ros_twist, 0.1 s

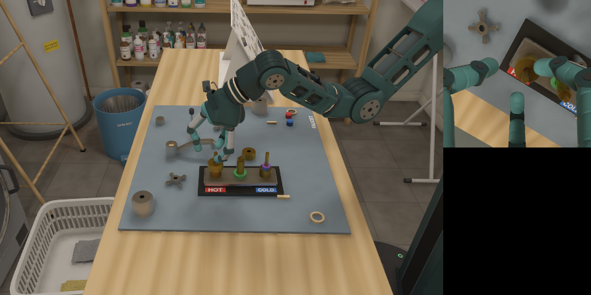R 592 277 114, 23 4 -97, -95 -23 -23, 45, tips 0 -32 152, 26 15 152, -26 15 152. Base. Camera 390 1001 680, 19 -78 -60, -97 -25 1

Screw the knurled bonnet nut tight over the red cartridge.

twist: {linear: {x: -0.012, y: 0.002, z: -0.012}, angular: {x: -0.16, y: 0.70, z: 0.00}}
gripper: {position: 0.041}
thumb: {thumb_x: 0.000, thumb_y: 0.000, thumb_z: 0.000}
index: {index_x: 0.000, index_y: 0.000, index_z: 0.000}
middle: {middle_x: 0.000, middle_y: 0.000, middle_z: 0.000}
cmd_vel: {linear: {x: 0.000, y: 0.000}, angular: {z: 0.00}}
